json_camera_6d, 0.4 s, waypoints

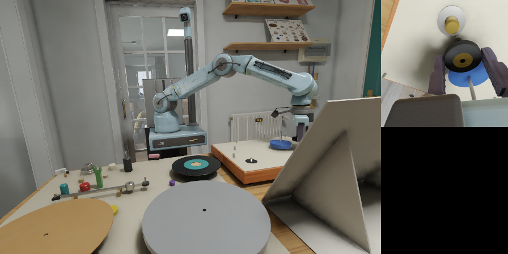R 434 35 699, 6 98 19, -46 19 -87, 47. Base. Camera 287, -5 -98 -19
{"arm": {"position": [0.434, 0.035, 0.699], "rotation": [0.885, 0.037, -0.464, -0.462, 0.194, -0.866], "gripper": 0.047}, "base": [0.000, 0.000, 0.000]}

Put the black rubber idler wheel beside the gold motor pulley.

{"arm": {"position": [0.435, 0.045, 0.701], "rotation": [0.881, 0.044, -0.471, -0.470, 0.193, -0.861], "gripper": 0.037}, "base": [0.000, 0.001, 0.000]}
